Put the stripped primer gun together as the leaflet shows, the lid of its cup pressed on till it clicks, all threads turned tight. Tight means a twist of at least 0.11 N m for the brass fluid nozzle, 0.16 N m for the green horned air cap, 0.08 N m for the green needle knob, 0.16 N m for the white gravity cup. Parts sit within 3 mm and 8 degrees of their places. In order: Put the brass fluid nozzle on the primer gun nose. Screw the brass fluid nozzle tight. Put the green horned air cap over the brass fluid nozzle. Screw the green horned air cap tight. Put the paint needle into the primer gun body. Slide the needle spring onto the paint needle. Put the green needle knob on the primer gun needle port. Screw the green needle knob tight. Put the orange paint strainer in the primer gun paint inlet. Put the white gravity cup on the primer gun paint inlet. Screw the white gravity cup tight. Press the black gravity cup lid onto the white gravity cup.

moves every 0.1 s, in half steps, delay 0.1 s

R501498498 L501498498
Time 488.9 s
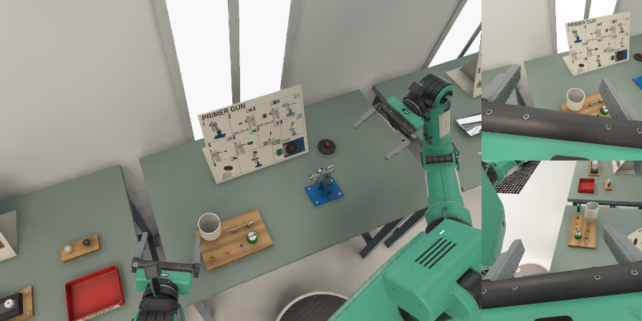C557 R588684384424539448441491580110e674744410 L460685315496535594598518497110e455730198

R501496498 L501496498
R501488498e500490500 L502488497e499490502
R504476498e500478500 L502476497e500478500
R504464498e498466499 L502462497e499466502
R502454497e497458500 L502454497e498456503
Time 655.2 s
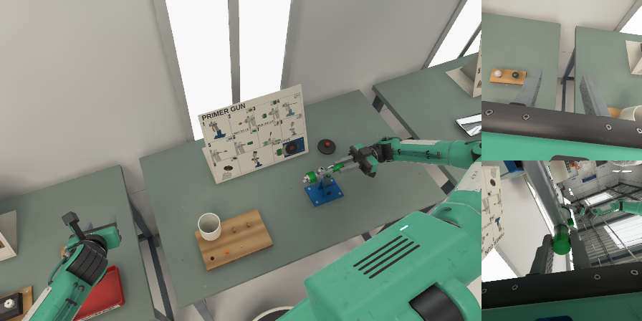C557 R585752404407500462535462414023e670684369 L404711336476564573595500532053e400653208

R499500497402498462500
R499500497401498459500e493492508
R499500497401498459500
R499500497400498461500
R499500497400498461500
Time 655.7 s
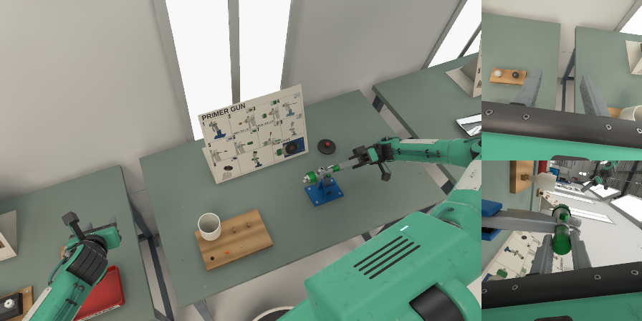C557 R585752404407500462508402482023e669683370 L404711336476564573595500532053e399653208

R499500497410498464500
R499500497446498478500
hold
R499500497498500499500
hold
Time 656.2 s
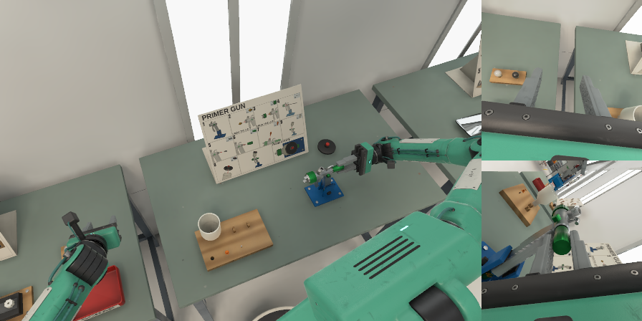C557 R585752404408499462487406533023e669682370 L404711336476564573595500532053e399653208

R499500497500500500510
R499500497500500500509
hold
hold
R502498497511500504500
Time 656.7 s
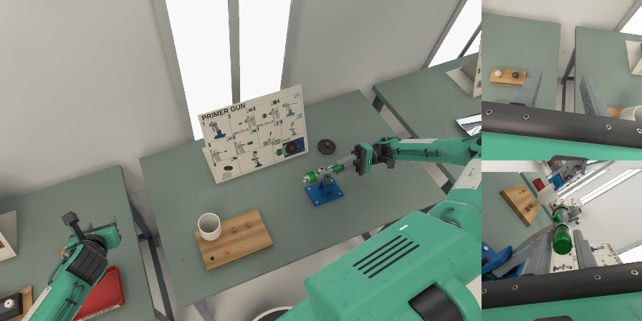C557 R585752404408499462487407533032e669683370 L404711336476564573595500532053e400653208

R502498497545500519500
R501498498580502533500e496502502
R501498498597502540500
R501496498600502539500
R499498497600500539500
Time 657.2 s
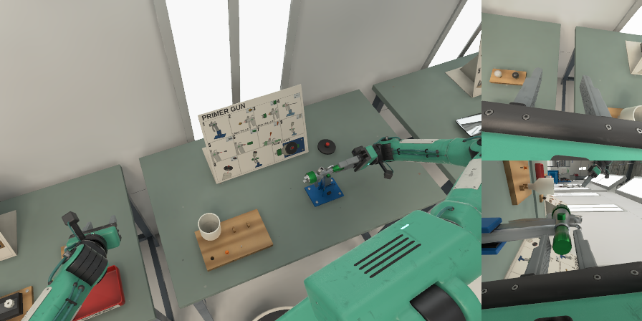C557 R585752404407499462514407467032e669683370 L404711336476564573595500532053e399653208

R501498498600500539500
R501498498599500541500
R501498498599502541500
R499498497599502541500
R499498497600500539500
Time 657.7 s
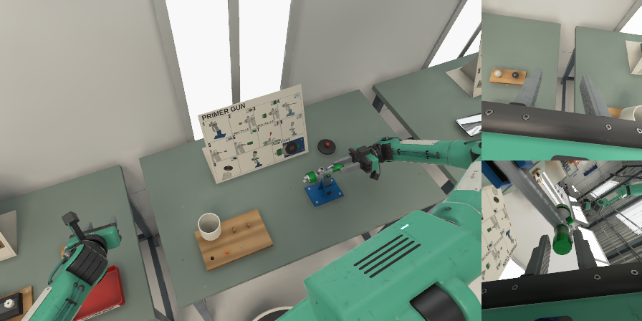C557 R585752404407499462537478410032e670685368 L404711336476564573595500532053e399653208

R499498497600500539500
R501498498599502541500e499502502
R501498498599502541500
R501496498599500541500
R500498496600500539500
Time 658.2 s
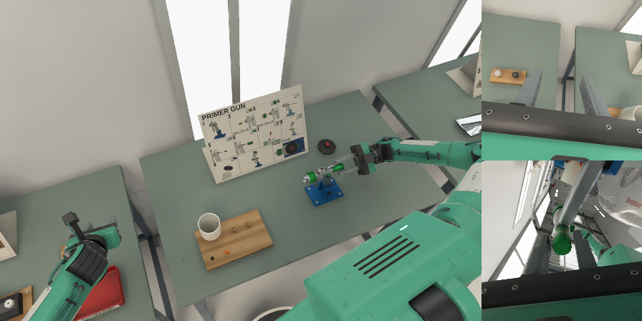C557 R585752404408499462527569433032e671686368 L404711336476564573595500532053e400653208

R499498497599502541500
R501498498601502542500
R501498498602500540500
R499498497598500538500
R499498497599500541500
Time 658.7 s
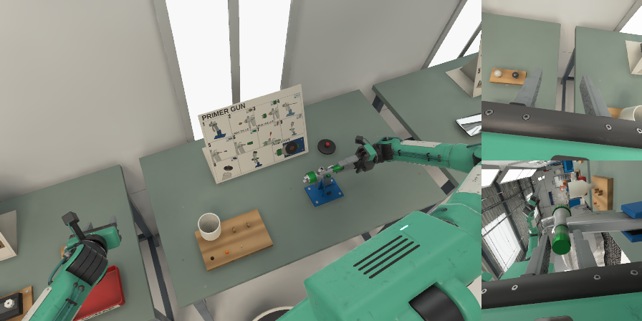C557 R585752404408500462493598516032e672687366 L404711336476564573595500532053e400653208

R499498497599500541500
R501498498601502542500e498506499
R501496498599502541500
R501498498601500542500
R499498497599500541500
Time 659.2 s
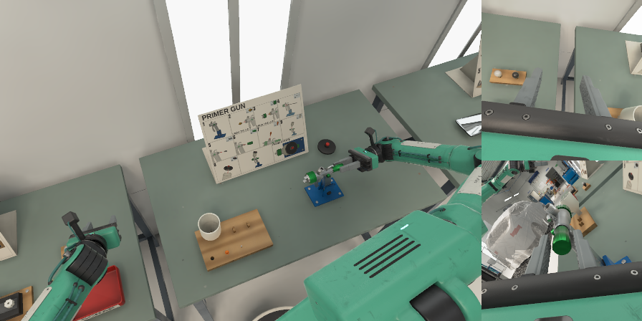C557 R585752404407500462465540585032e672689365 L404711336476564573595500532053e399653208

R499498497590500536500
R499498497556500523500
R501498498520500509500
hold
hold
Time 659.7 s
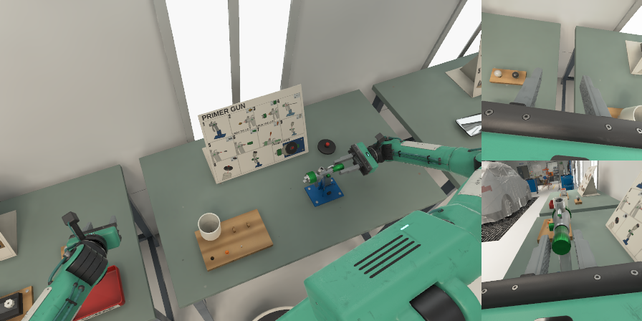C557 R585752404408499462462494592032e673690364 L404711336476564573595500532053e399653208

R499498497500500500468
hold
hold
hold
R499498497490500497500
R499498497455500481500
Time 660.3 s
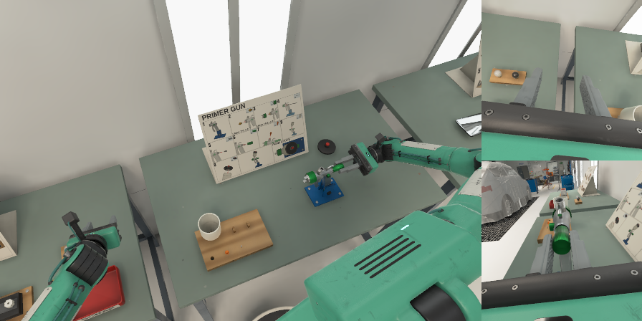C557 R585752404408499462462495592023e673690364 L405711336476564573595500532053e399653208

R499498497420500467500e495492509
R499498497405500461500
R499498497403498460500
R499498497401498459500
R499498497401498459500
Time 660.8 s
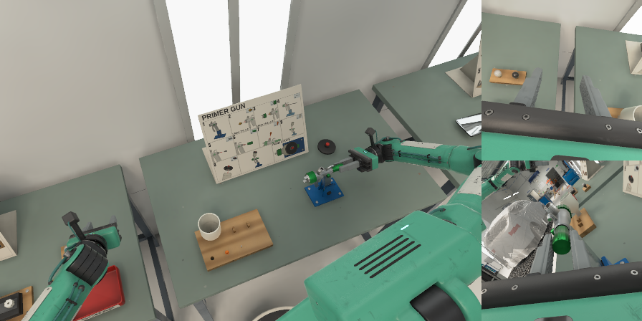C557 R585752404407499462472569566023e672688365 L405711336476564573595500532053e399653208

R499498497401498459500
R499498497401498459500
R499498497401498459500e491496511
R499498497400498461500
R499498497400498461500
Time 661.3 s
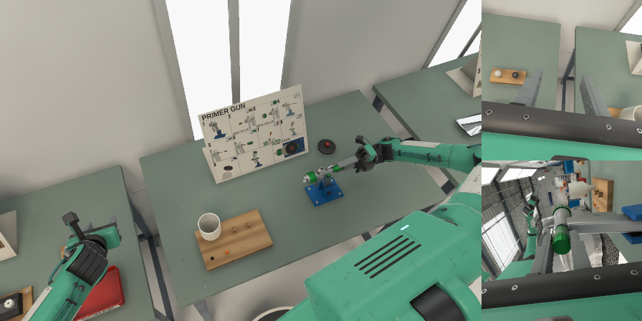C557 R585752404407500462507598483023e671686367 L404711336476564573595500532053e399653208

R499498497401498459500
R499498497403500460500
R499498497401500459500
R499500497401498459500
R499500497400498461500e492496509
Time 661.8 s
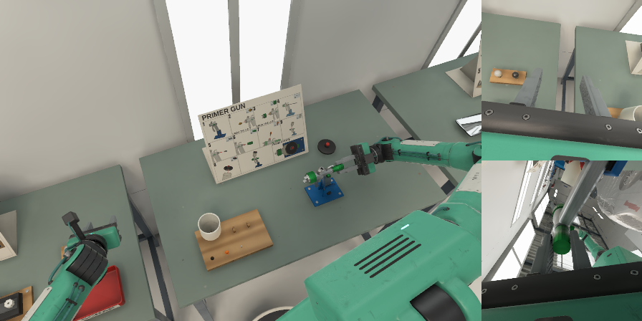C557 R585752404407500462535539415023e671685368 L404711336476564573595500532053e399653208

R499500497401498459500
R499500497401498459500
R499500497401498459500
R499500497401498459500
R499500497401498459500
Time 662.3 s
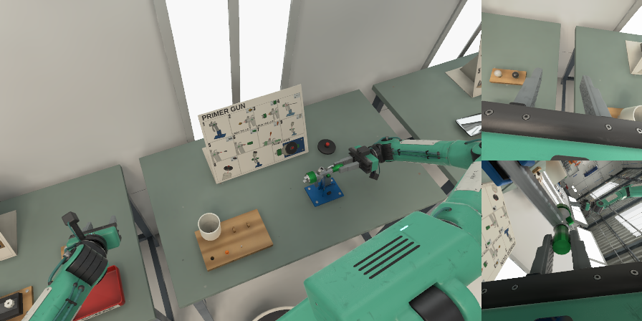C557 R585752404407499462532445423023e670684369 L404711336476564573595500532053e399653208

R499500497401498459500
R499500497402498462500e489494512
R500500496400498461500
R499500497400498461500
R500500496410498464500
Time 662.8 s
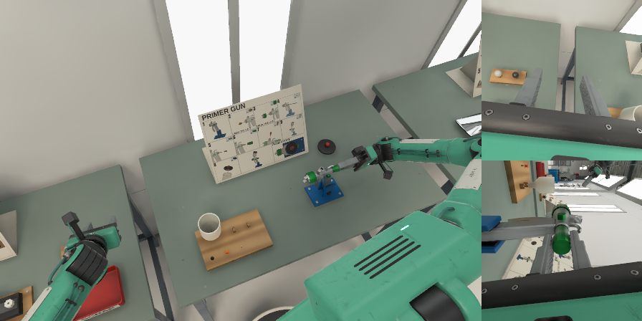C557 R585752404407500463500400500023e669682370 L404711336476564573595500532053e399653208

R500500496446498478500
R500500496481498493500
hold
hold
R501498498500500500500
